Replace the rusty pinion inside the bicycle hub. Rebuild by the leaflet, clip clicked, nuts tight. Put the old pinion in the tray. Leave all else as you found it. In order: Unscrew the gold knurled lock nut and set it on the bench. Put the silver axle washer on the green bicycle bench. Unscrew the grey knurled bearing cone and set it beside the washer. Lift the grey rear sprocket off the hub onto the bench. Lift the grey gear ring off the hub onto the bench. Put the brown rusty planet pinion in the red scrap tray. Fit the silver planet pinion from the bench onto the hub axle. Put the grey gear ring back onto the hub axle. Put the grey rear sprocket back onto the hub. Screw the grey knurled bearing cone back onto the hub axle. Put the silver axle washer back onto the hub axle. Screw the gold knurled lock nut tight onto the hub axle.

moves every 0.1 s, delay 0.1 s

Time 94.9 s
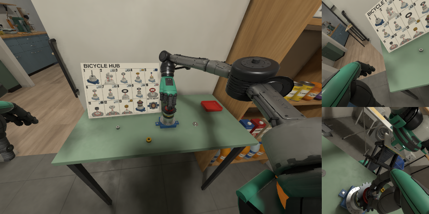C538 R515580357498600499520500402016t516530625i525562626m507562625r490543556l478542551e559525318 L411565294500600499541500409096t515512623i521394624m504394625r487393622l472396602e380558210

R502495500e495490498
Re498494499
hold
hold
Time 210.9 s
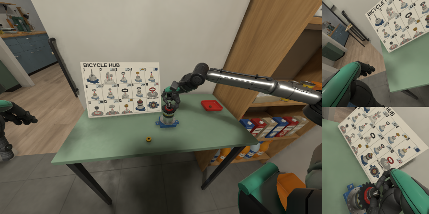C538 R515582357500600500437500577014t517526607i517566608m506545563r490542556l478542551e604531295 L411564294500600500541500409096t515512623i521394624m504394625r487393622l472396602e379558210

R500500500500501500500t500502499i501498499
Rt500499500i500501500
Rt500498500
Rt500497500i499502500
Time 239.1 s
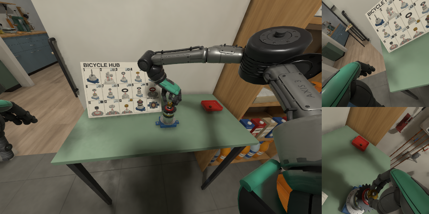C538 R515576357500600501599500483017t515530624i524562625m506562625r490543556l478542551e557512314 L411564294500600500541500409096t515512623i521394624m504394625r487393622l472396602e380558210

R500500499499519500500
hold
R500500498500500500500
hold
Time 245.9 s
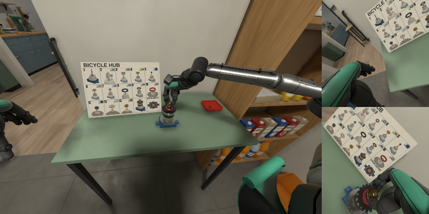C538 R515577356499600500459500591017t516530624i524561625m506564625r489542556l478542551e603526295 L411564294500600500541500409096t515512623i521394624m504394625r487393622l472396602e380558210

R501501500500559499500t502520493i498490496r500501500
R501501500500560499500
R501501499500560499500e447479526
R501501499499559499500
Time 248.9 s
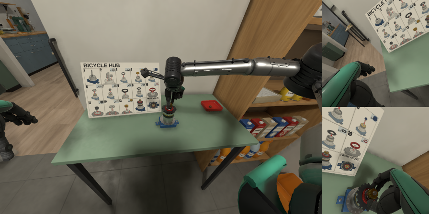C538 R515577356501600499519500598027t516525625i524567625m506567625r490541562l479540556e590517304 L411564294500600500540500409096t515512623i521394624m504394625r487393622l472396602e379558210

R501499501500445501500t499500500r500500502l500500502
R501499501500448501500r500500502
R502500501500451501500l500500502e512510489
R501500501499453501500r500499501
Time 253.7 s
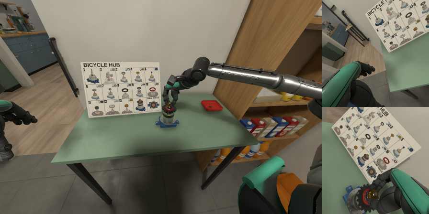C538 R515577356500600500451500587017t514531624i524561625m506565626r490543556l478542551e603527296 L411564294500600499541500409096t515512623i521394624m504394625r487393622l472396602e380558210

R501501500501559499500
R501501500500560499500
R501500499500560499500e449482526
R501500499500559500500
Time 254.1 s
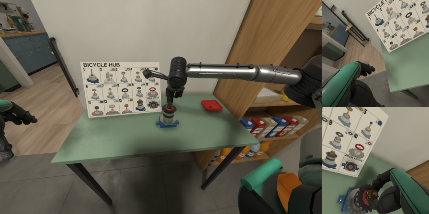C538 R515577356500600500529500596018t514530625i524561625m507565626r489543556l478542551e589520306 L411564294500600499541500409096t515512623i521394624m504394625r487393622l472396602e380558210

R501500499500559499500e449490518
R501501499499559500500e451489513
R501501498499559500500t510522493i498491497m498486495e454485507
R502500498499560500500t512522493m498483493e458486503
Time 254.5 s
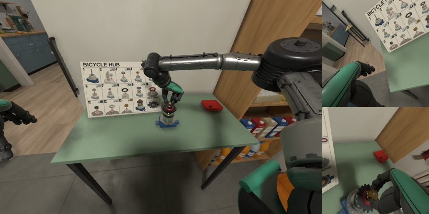C538 R515577356500600501594500534017t509531624i524560625m507565626r489543556l478542551e565513313 L411564294500600499541500409096t515512623i521394624m504394625r487393622l472396602e380558210

R501500498499558500500e465495503
R500500501500541500500t514522492i497490496m499487494
R500500503501519501500
Rt516521493i497488496m499490496
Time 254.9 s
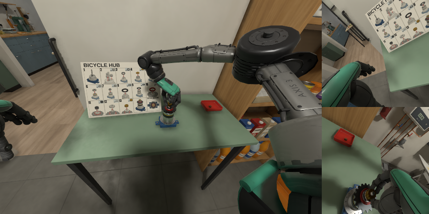C538 R515577356501600500596499471014t509532624i524562625m507560625r489543556l478542551e555513315 L411564294500600500541500409096t515512623i521394624m504394625r487393622l472396602e380558210

hold
Rt514518494i498489496m499492496
Rt505508498i499495498m500496498
R501500504500498501500t499500500i500500499m501500500
R501500504500492501500t499499500i500501500m501501500e500494498
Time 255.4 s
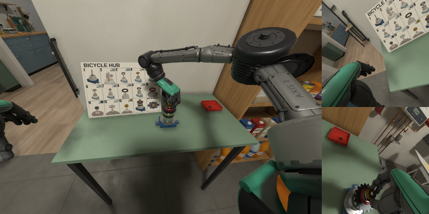C538 R515577356501600500594499467016t510531624i524563625m506561625r489543556l478542551e555513315 L411564294500600500541500409096t515512623i521394624m504394625r487393622l472396602e380558210

R500500503501484501500t500499500i500502500m500502500e504494498
R500500502501469501500t501499499i500502500m500502499
R500499501500454501500t501497499i500504500m500503499e523489493
R500499500500445500500t501496500m500502499
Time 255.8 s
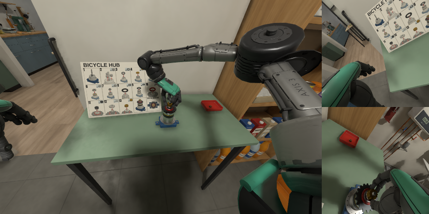C538 R515577356500600500599500489021t508529624i524565625m507565626r489543556l478542551e558511314 L411564294500600500541500409096t515512623i521394624m504394625r487393622l472396602e380558210

R500500499500442500500i500501500e537491488
R500500499500442500500t502499500m500502500r500498504l501498502
R500500499500442500500t504500501r500499504l500499503e551510486
R500499499500443500500t504500501i500500501m500501501r500498507l501498506e556526486
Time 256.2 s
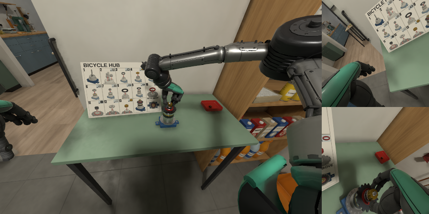C538 R515577356501600500577500564027t510525624i524567625m507567625r490542557l478541551e572507309 L411564294500600499541499409096t515512623i521394624m504394625r487393622l472396602e379558210

R501499500500443501500t503500501r500500504l500499504
R501500500500443501500t502501500r500500503l500500502
R501500500500443501500i499500500r500500502l500500502
R501500500500445500500r500500502
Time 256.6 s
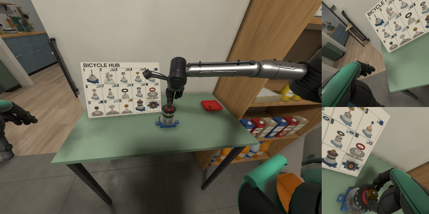C538 R515577356501600500507500600027t514525625i524567626m507568626r490541563l478540557e593518302 L411564294500600500540500409096t515512623i521394624m504394625r487393622l472396602e379558210

R501500501500447501500t501500500r500500502
R501500501499449501500l501500501e515512487
R501499501499451501500r500499501
R501499501499452501500
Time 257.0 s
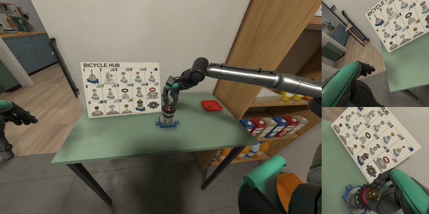C538 R515577356502600500437501577027t515526624i523568626m507568626r490541565l478540559e604526295 L411564294500600500541500409096t515512623i521394624m504394625r487393622l472396602e379558210

R501500501499452501500e493508510
R501499501499450501500
R500500501498447501500
R500499501498444501500
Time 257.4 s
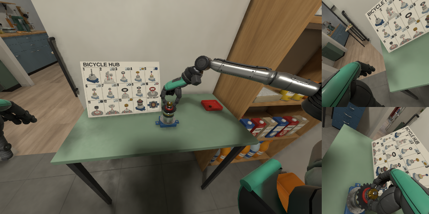C538 R516576356502600501401501511027t515526624i523568626m507568626r490540566l479540559e599527300 L411563294500600500541500409096t515512623i521394624m504394625r487393622l472396602e379558210

R499500500498443501500
R499500500499442501500
R499500500499442500500e448498527
R500500500499442499500e445495523
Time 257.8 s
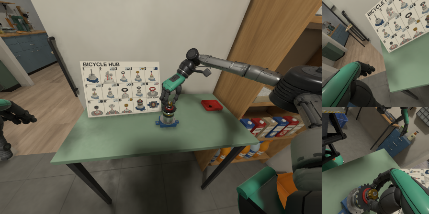C538 R516577356500600501417501444027t515526624i523568626m507568626r490540566l479540559e586528309 L411563294500600500541500409096t515512623i521394624m504394625r487393622l472396602e379558210

R500500500499442499500e445493518
R500500500499444499500
R499499500500461499500
R499499500500482499500
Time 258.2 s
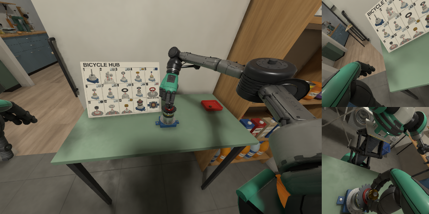C538 R516577357499600500483500401027t515526624i523568626m507568626r490540566l479540559e566526317 L411564294500600499541500409096t515512623i521394624m504394625r487393622l472396602e380558210

hold
hold
R501499499500501499500t500502500i500497500m500498500
Rt500505500i500494500m500494500
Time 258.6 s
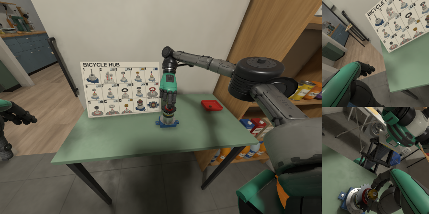C538 R516577357500600500499500400027t515526624i523568626m507568626r490540566l479540559e562527317 L411564294500600500540500409096t515512623i521394624m504394625r487393622l472396602e379558210

Ri500494500
R500499499500501500500t500499500i500493500m500494500
R500500500500503500500t500502499i500498499m500498499
R500500500500505500500t501514496i499494497m499494497r500500499l500500499
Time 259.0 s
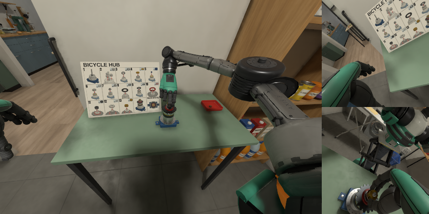C538 R516576356500600500497500400021t515526625i524561626m507564626r490540566l479540559e563526317 L411564294500600500541500409096t515512623i521394624m504394625r487393622l472396602e379558210

R500500501500510500500t502526492i498490496m499489495r500500497l500500497
R500500500500517500500t503527491i498488496m499487494
R500500500500532500500t503523492i499490497r500500497l501501498e524497494
R500501500501546500500t504525491i498489496m499485493r500500497l501501498
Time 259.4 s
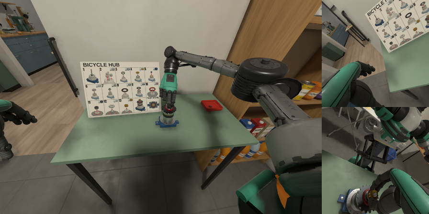C538 R516577356501600500484500401018t514530624i523560625m507565626r490540563l478540557e565527317 L411564294500600500541500409096t515512623i521394624m504394625r487393622l472396602e379558210

R499500500501554500500t505527490i498489496m498482492l501501498
R499500500501555500500t508528489i497488495m498481491r500500497l500500498
R499500501501555500500t511528489m499482492l500500498e549499475
R500500501501556500500t514528489r500501497l500500498
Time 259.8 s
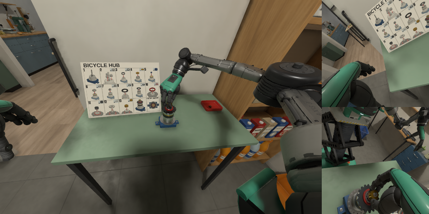C538 R516577356501600500425501434016t508531623i524559625m506565626r490540560l479541554e582527311 L411564294500600500540500409096t515512623i521394624m504394625r487393622l472396602e379558210

R500500502501556501500t515528489l500501498
R500501502501556500500
R500501503501554500500i498490497m498479491r500501499l500501499
R501501506502553500500t500521491i498492497m498477489
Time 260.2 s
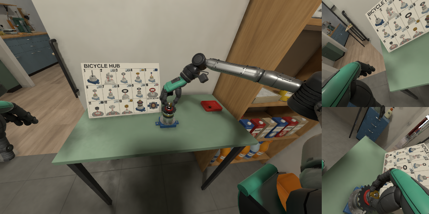C537 R515577356501600499400501504010t520536623i523555623m507566626r490541557l478541552e599529301 L411564294500600500541500409096t515512623i521394624m504394625r487393622l472396602e379558211

R503501506502551499500t494512495i499492497m499483493r500501499e512499486
R506502505501549499500i499490497m500485494r500501499e504495494
R507502503501550499500t494510496i499490496e497492501
R507502503501552499500i498489496m499484494
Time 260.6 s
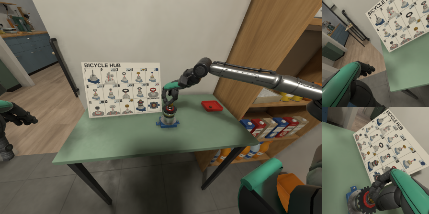C538 R514577356500600499427500568000t525550618i523554624m506561625r490542556l478542551e605528295 L411564294500600500541499409096t515512623i521394624m504394625r487393622l472396602e380558210

R507503502500554498500t494511495m498482492
R507503502500555498500i497488495
R507503500500556498500t494512495i497488495m499481491e461478525
R508503499500557498500e455478525
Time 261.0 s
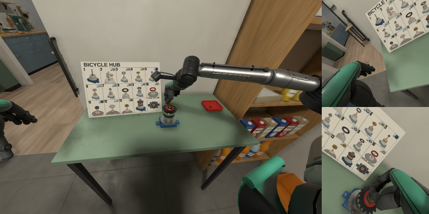C538 R514576356498600500490500599000t524549618i523554624m505563627r490543556l478542551e598522300 L411564294500600500541499409096t515512623i521394624m504394625r487393622l472396602e380558210

R508503498499557497500e451482524
R507504496499557497500m501480491e450489522
R506504495499556498500e452496519
R506504494498556498500i497486494e454497515
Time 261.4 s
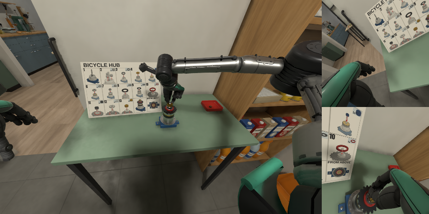C538 R515576357498600502570500571000t526550619i523555625m506563626r490543556l478542551e576515311 L411564294500600499541499409096t515512623i521394624m504394625r487393622l472396602e380558209

R504503493498546498500e462494509
R502502491498526498500t493512494e478495504
Re491497501
hold
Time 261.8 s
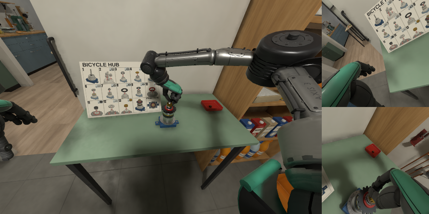C538 R516576357499600502596500528000t527550619i523555625m507560626r490543556l478542551e566513312 L411564294500600499541499409096t515512623i521394624m504394625r487393622l472396602e379558209

Rt492512494
hold
R498501493498500499500t494509496i497486494m498485493
Rt492495502i499497498m499495497r500499504l501498502
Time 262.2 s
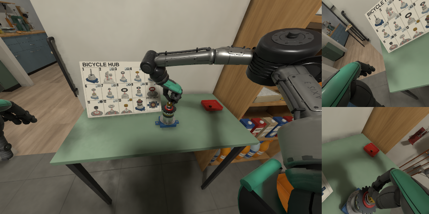C538 R516576357500600502596500527000t527551618i523556626m507560626r490543556l478542551e565512312 L411563294500600499540499409096t515512623i521394624m504394625r487393622l472396602e379558209

Rt489477505i500511499m500508499r500498508l501498506
Rt488470506i501516500m500513500r500499506l501498507
Rt486464507m499514500l500499505
R497501493t484460507m499507500r500500502
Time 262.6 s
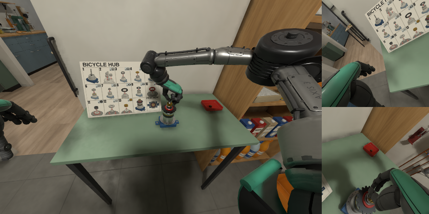C538 R516576357500600501597500526007t528548617i524569625m507570625r490541563l479539557e565512313 L411563294500600499540499409096t515512623i521394624m504394625r487393622l472396602e379558209

Rt481458506r500500502l500500502
Rt479461503r500500502
Rt495495500
Rt504512500r500499501
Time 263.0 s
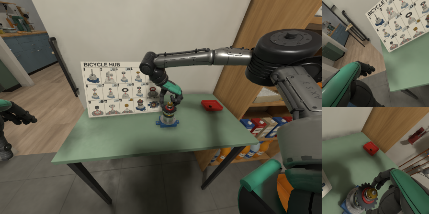C538 R515577356500600500596500527055t508504624i524573626m506574625r490541565l479539560e566513314 L411564294500600500541500409096t515512623i521394624m504394625r487393622l472396602e380558210

Rt507516501
hold
hold
hold
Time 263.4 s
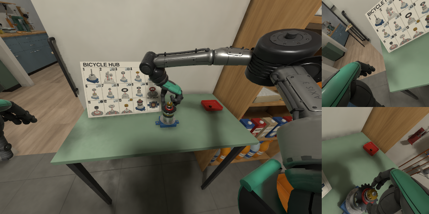C538 R515577356500600500596500527039t514519625i524573626m506574625r490540566l479539560e565513313 L411563294500600500541500409096t515512623i521394624m504394625r487393622l472396602e379558210

hold
hold
R501500500500499500500t500505500i500495500m500495500
R501500500500497500500
R500499500500491500500t500505500m500495500
